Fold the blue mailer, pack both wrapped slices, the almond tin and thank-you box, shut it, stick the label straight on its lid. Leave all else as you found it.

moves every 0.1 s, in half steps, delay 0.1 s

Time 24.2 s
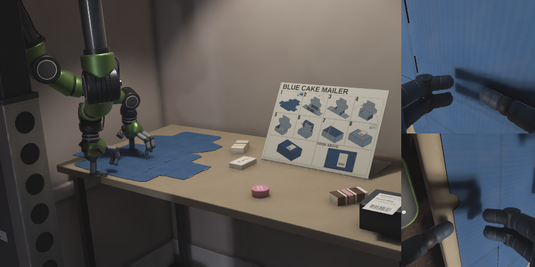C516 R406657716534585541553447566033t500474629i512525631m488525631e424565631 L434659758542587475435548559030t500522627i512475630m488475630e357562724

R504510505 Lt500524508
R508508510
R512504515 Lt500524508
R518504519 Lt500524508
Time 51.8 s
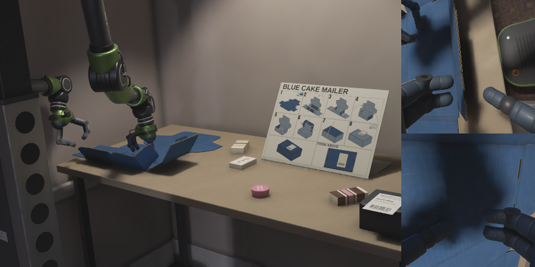C516 R428656752466587536430451552034t500474629i512525630m488525630e423563664 L375640747553584489430536439034t500526630i512475630m488475630e324562688

R495526493 L519568553493482505500
R495524491t500498502 L519554540497488503500
R493522492t500496504 L513534525
Rt500493505 L507518514
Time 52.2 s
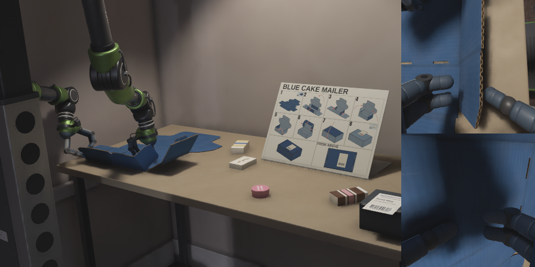C516 R429659752466587536430451552029t500479625i512525630m488525630e424562665 L377652756552585491437530428034t500526630i512475630m488475630e330565700

Rt500491506
R492516495t500489507
Rt500487508
Rt500486509
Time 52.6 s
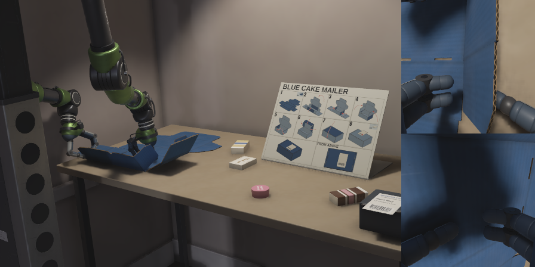C516 R429659752466587535429452552027t500481625i512525630m488525630e424562666 L378654758551585491438530428034t500526630i512475630m488475630e331565703

Rt500484509
Rt500483509
Rt500482509
Rt500481509 L501502502
Rt500480510
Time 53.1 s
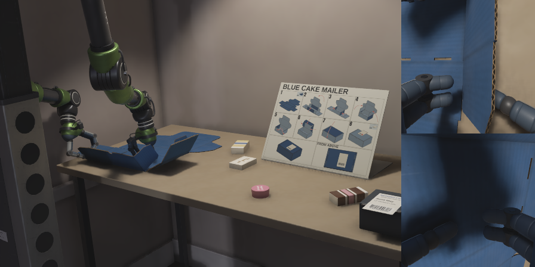C516 R429659752467587535429452552028t500479626i512525630m488525630e424562666 L378654758551585491438530428034t500526630i512475630m488475630e331565703

Rt500479509
Rt500479509
Rt500479509
Rt500478509
hold
Rt500477508 L506496517499510503500
L520490548502530506500
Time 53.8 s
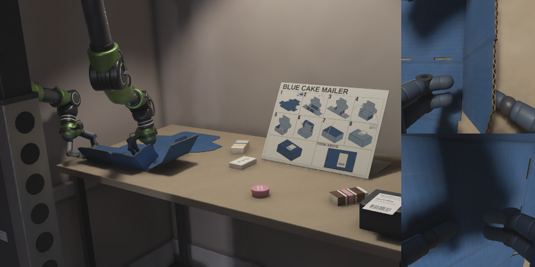C516 R429659752467587535429452552029t500478627i512525630m488525630e424562666 L378654758551585491438530428034t500526630i512475630m488475630e331565703

Rt500476508 L538486569505548507500
L557484575512558504500
L572482557517558500500
Rt500476508 L583480534523558494500
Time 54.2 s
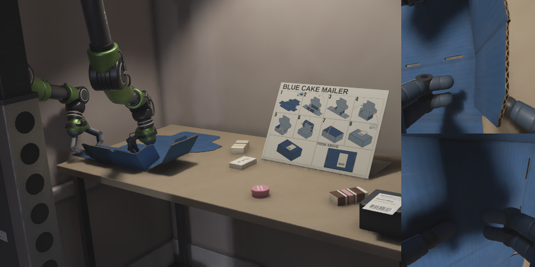C516 R428658752467587535429452552030t500477627i512525630m488525630e424562666 L382653766547587483424530442035t500527630i512475630m488475630e335565714

L586476509527556492500
L584470486530552493500
Rt500475507 L577466466530548500500t500498499
L566464448531542504500
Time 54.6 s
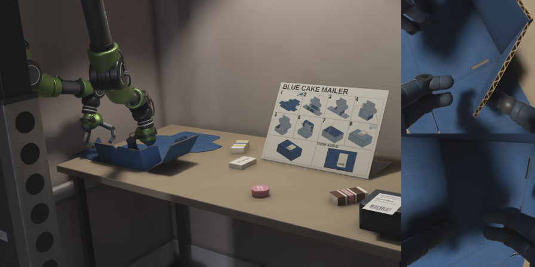C516 R428658752467587535429452552030t500477628i512525630m488525630e423562666 L395649769543588481412538473035t500527630i512475630m488475630e339565718

L553466434530540506500
Rt500475508 L538472422530542506500
L523480417525546504500
L510490416522554501500
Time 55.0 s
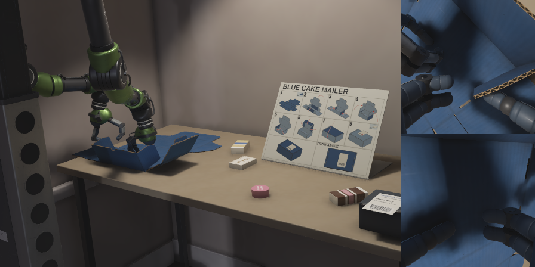C516 R428658752467587535429452552031t500476627i512525630m488525630e423562666 L404644760537592487407537500034t500526629i512475630m488475630e337566713

L498502420513556502500
L492510424509556507500
L488514438505544513500
L491514457505528519500
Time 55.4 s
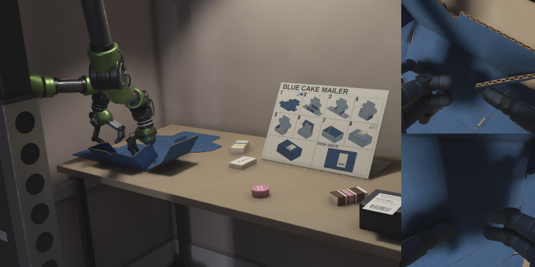C516 R428658752467587535429452552031t500476627i512525630m488525630e424562666 L405643747531594486411534531034t500526629i512475630m488475630e330565708

L494510479501508521500
L501504497500490517500
L506496528495480508500t500500501
L505484560489478498500
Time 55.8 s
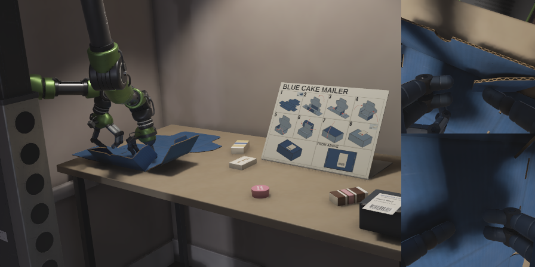C516 R428658752467587535429452552031t500476627i512525630m488525630e424562666 L403645742520597485412525540033t500525629i512475630m488475630e331566709

L494486587484482491500t500501501
L478498604485488488500
L467496595490494491500
L465472574
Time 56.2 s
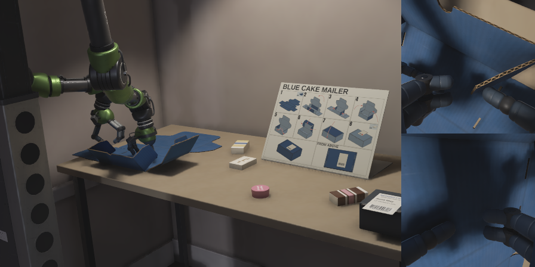C516 R428658752467587535429452552031t500476627i512525630m488525630e423562666 L403643753525595481409530529034t500526630i512475630m488475630e336566712

L476460562499500496500
L487468564501500496500
L503500580501500491500
L520534597503502486500
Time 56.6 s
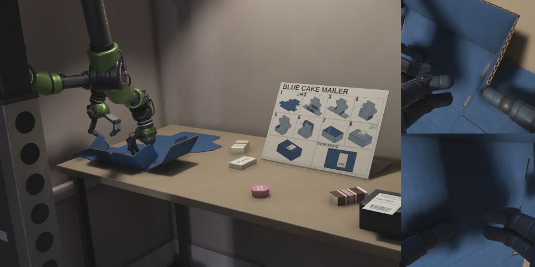C516 R428658752467587535429452552031t500476627i512525630m488525630e424562666 L398639764528594479410533527034t500526630i512475630m488475630e337565713

L531552614504502482500
L533554631503502480500
L528544636501502480500
L523534634501502480500
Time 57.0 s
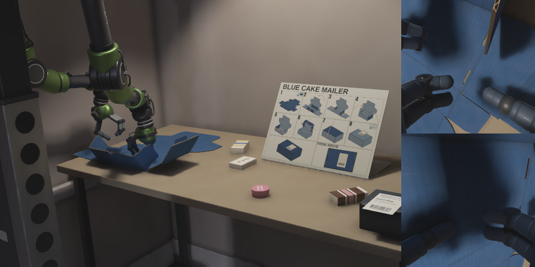C516 R428658752467587535429452552031t500476627i512525630m488525630e423562666 L402645780536591479413541529034t500526630i512475630m488475630e344564723

Rt500474507 L522528620504500482500
L526530601506500481500
L527536573505500485500
L525542546505500490500
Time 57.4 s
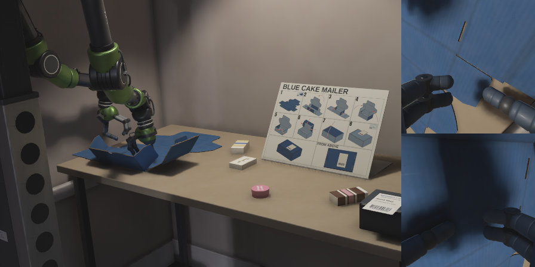C516 R428658752467587535429452552032t500476627i512525630m488525630e423562666 L406650800545587479418550530034t500526630i512475630m488475630e352559740

Rt500475508 L519538523
L512526509503500497500
hold
hold
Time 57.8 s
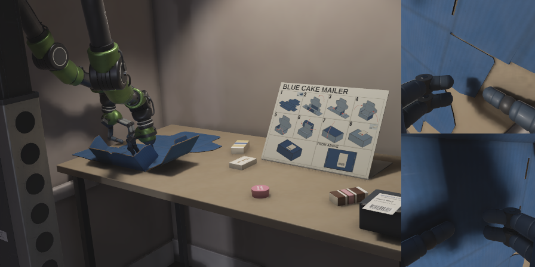C516 R428658752467587535430452552032t500476627i512525630m488525630e423562666 L409656806549585481421553531034t500526630i512475630m488475630e357554749

hold
Rt500476508
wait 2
L502500499
L504500499
hold
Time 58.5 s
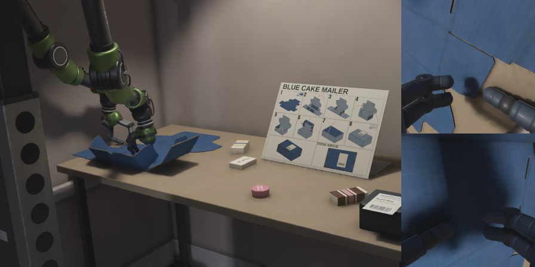C516 R428658752467587535430452552032t500476627i512525630m488525630e423562666 L409657806550585481421553531034t500526630i512475630m488475630e357554749

hold
hold
L504506499
Rt500477508 L505512496
L508512493
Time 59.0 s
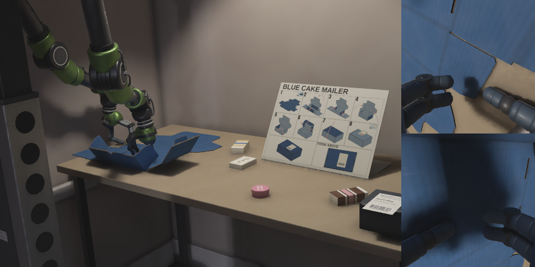C516 R428658752467587535429452552032t500476627i512525630m488525630e423562666 L410657806550585481421553531034t500526630i512475630m488475630e358554749

L512508491
L514506486
L516504486t500501500
L514504486
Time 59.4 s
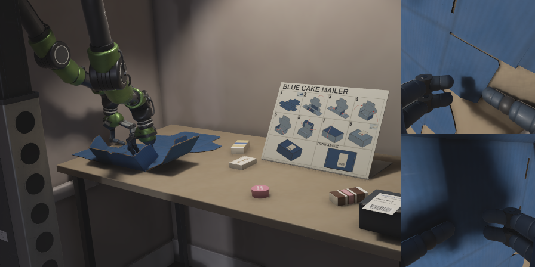C516 R428658752467587535429452552032t500476627i512525630m488525630e423562666 L411658805550585482421553531033t500525629i512475630m488475630e359553750

L512504487
L509500488
L509496488
L509490488t500496500
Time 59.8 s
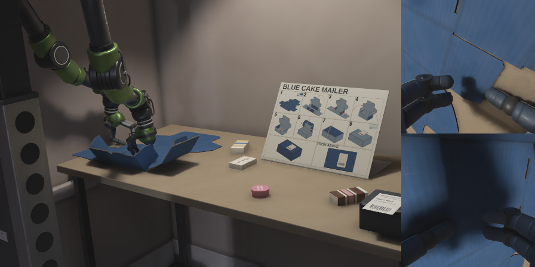C516 R428658752467588535429452552032t500476627i512525630m488525630e423562666 L412658805549585482421552531037t500529629i512475630m488475630e359554749

L509482488
L510472486t500492499
Rt500478508 L513464484t500491498
L518460479497498499500t500490498
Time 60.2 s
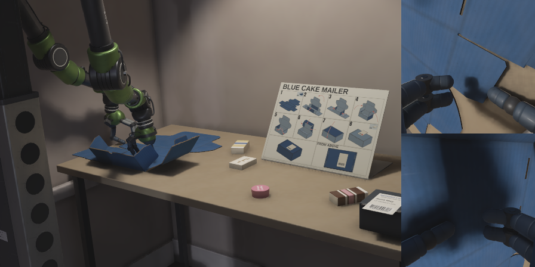C516 R428658752467588535429452552032t500476627i512525630m488525630e423562666 L412655805549585482421552532040t500532631i512475630m488475630e358555747

L523456475t500488497
L529456468t500488497
L538458463t500488497
L544464458
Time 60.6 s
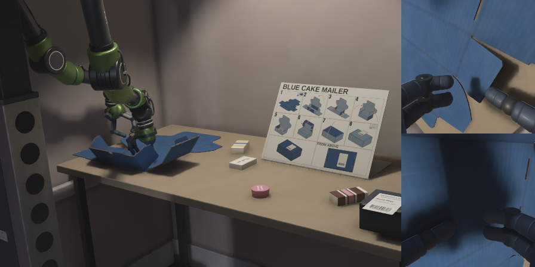C516 R428658752467588535429452552032t500476627i512525630m488525630e423562666 L414647803549585482421552532035t500527629i512475630m488475630e356557742

L549468459
L553474457t500500502
L554482455t500503503
L556490454t500505503
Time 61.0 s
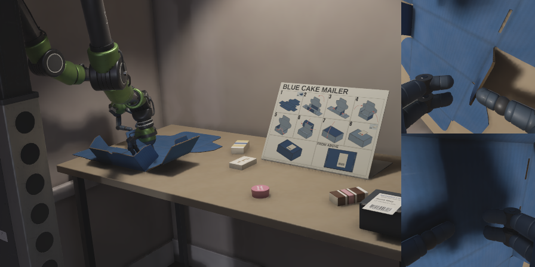C516 R428658752467587535429452552031t500476627i512525630m488525630e424562666 L421642796549585482421553531026t500518627i512475630m488475630e356559738

L558500453t500505502
L556512456t500505501
L554522457t500504501
L550536463
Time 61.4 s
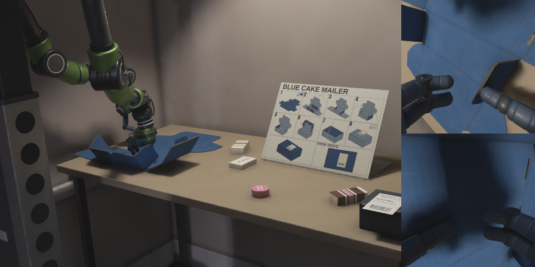C516 R428658752467587535429452552031t500476627i512525630m488525630e424562666 L430641789550585482421553531032t500524630i512475630m488475630e359559736

L547546466t500502500
L541554472t500502500
L532558478
L524550483
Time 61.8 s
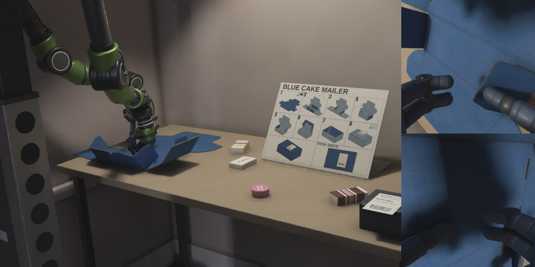C516 R428658752467587535429452552031t500476627i512525630m488525630e423562666 L438647784550585481421553531035t500527630i512475630m488475630e364557737

L513540489
L507524495
Rt500479508 L500508500
L487476511t500499499
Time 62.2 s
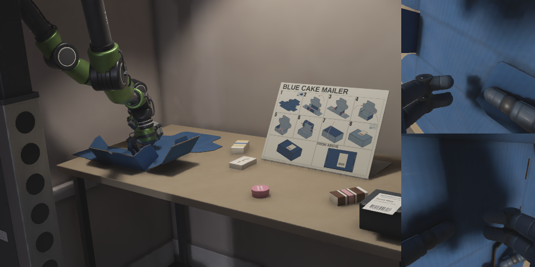C516 R428658752467587535430452552031t500476627i512525630m488525630e423562666 L441654782550585481421553531035t500527630i512475630m488475630e369554740

L470448524
L452436539
L442438545
L440440541
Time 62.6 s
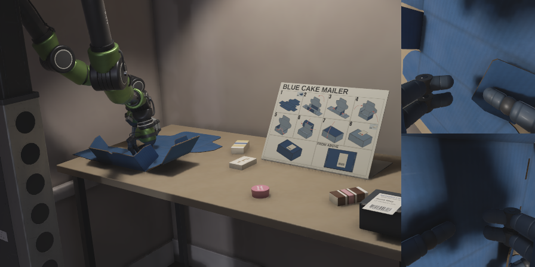C516 R428658752467587535430452552031t500476627i512525630m488525630e423562666 L437649785550585482421553531034t500526629i512475630m488475630e365556738

L448440532498498501500
L460442519494482502500
L471446508488462502500
L482460498483440506500
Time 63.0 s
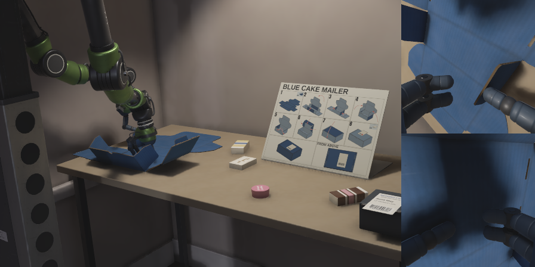C516 R428658752467587535429452552031t500476627i512525630m488525630e423562666 L429639790550585482420553529034t500526629i512475630m488475630e358559735

L489474493477426508500
L491488493474414511500
L491496493475404513500
L490504497473394512500
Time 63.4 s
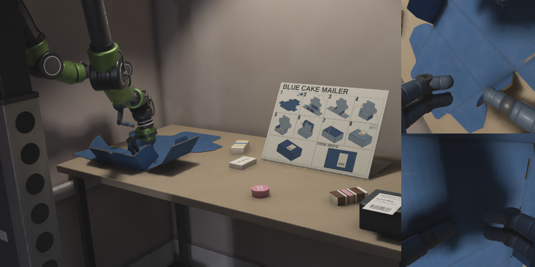C516 R428658752467587535429452552031t500476627i512525630m488525630e423562666 L426634790552585492415551493034t500526629i512475630m488475630e355560734

L487510500472386510500
Rt500478508 L488512507470382505500
L489514510468378501500
L489512506467378502500
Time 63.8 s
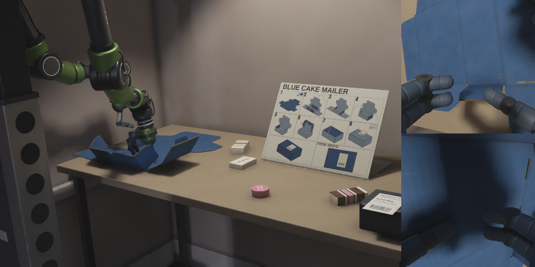C516 R428658752467587535429452552031t500476627i512525630m488525630e423562666 L424635790547588509433542439034t500526629i512475630m488475630e354561733

L488508502463378503500
L487504500460380506500
L486502503458382509500
L484504510462386512500
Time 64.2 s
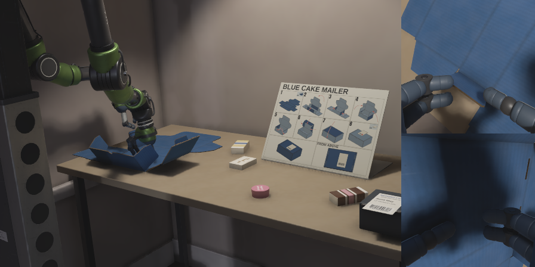C516 R428658752467587535429452552031t500476627i512525630m488525630e423562666 L423636791536591520487526404034t500526629i512475630m488475630e352561732

L486506514465390510500
L488508515469398509500
L490510514473406508500
L492518514477420506500
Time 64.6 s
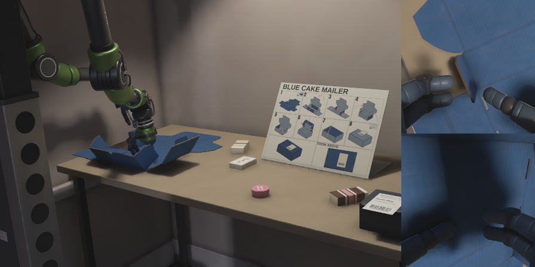C516 R428658752467587535429452552031t500476627i512525630m488525630e423562666 L420637793519597518544508411034t500526629i512475630m488475630e351561732

L495524510480432503500
L496520508485456501500
L499512504492476501500
hold
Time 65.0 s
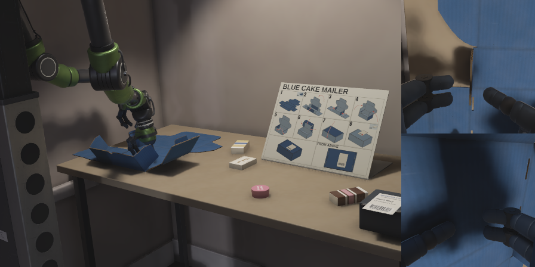C516 R428658752467587535429452552031t500476627i512525630m488525630e423562666 L419640795510599512575500434034t500526629i512475630m488475630e351561733

hold
hold
hold
L505516496t500496500i500505500m500505500
L511532494
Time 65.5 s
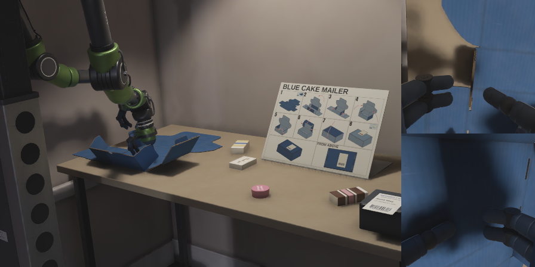C516 R428658752467587535429452552031t500476627i512525630m488525630e423562666 L419640795509599511578500437034t500526629i512475630m488475630e351561733

L512546491t500496500i500505500m500505500
L511546494t500496500i500505500m500505500
L507540495t500496500i500505500m500505500
L505528496t500496500i500505500m500505500
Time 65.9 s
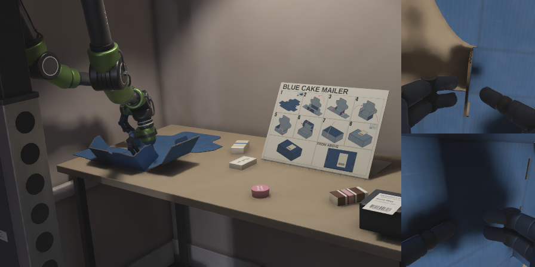C516 R428658752467587535429452552031t500476627i512525630m488525630e423562666 L420646794509599511577500437024t500521629i512481630m488481630e353560735

L505518496t500496500i500505500m500505500
Lt500496500i500505500m500505500
L503504497t500496501i500505500m500505500
Rt500477508 Lt500496501i500505500m500505500
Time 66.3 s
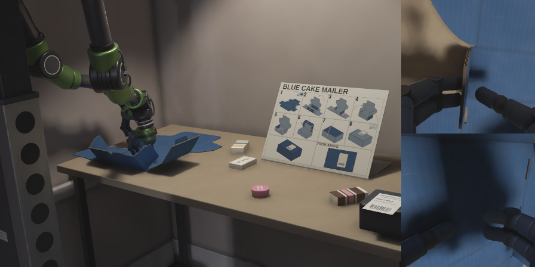C516 R428658752467587535429452552031t500476627i512525630m488525630e423562666 L421650793509599511577500437013t500516629i512487631m488487631e354560736

L504500499t500495500i500505500m500505500
L501500497t500495500i500505500m500505500
L501498496502500499500t500495500i500505500m500505500
L495494491t500499500i500501500m500501500
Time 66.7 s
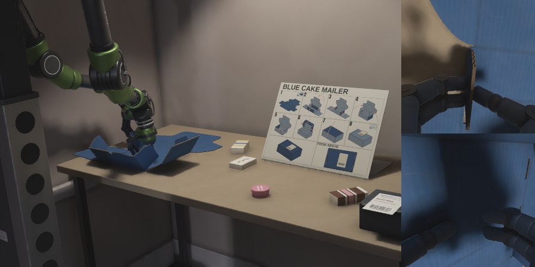C516 R428658752467587535429452552031t500476627i512525630m488525630e423562666 L421650793509599511578500437002t500511630i512492631m488492631e354560736

L487492481505500496500t500493494i500505496m500505496
L477488472507500495500t500486488i500510492m500510492
L469488462508500493500t500482485i500514490m500514490
L461490452510500492500t500484487
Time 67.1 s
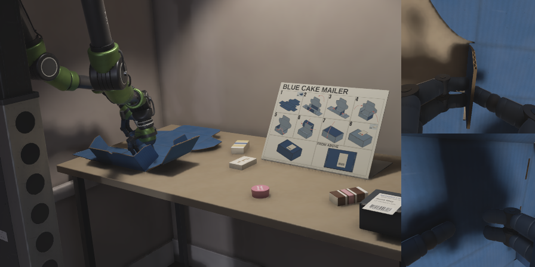C516 R428658752467588535430452552031t500476627i512525630m488525630e423562666 L420649791511599513578500437000t500509628i512494630m488494630e351562732

L456500444509500490500t500484487i500514492m500514490
L454510438509502490500
L454522438509502490500
L457534441510502492500
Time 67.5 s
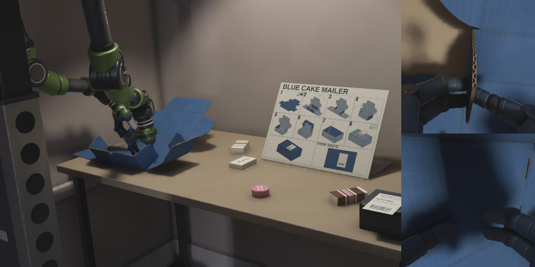C516 R428658752467588535430452553031t500476627i512525630m488525630e423562665 L414647785516597520578500437000t500508628i512494629m488494630e342565721

L462544448510500492500
R495522493 L467550457508500493500
R495508493 L475548467506502494500t500485489m500515489
R495492493 L482546473504502494500
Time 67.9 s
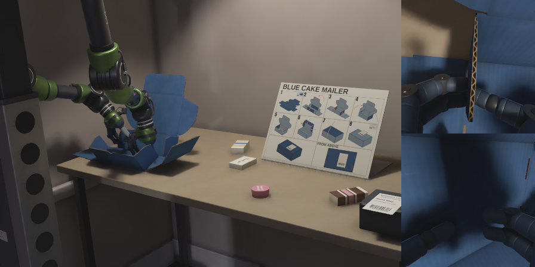C516 R428658752467588535429452552031t500476627i512525630m488525630e423562666 L409652778520594526578500437000t500508627i512493629m488494631e335566712

R497470492t500478508 L488538479
R496452489 L493528486
R484444474499498503500t500486503 L497518491500500500500t500486491i500514493m500516488
R466444455498498501500t500495500
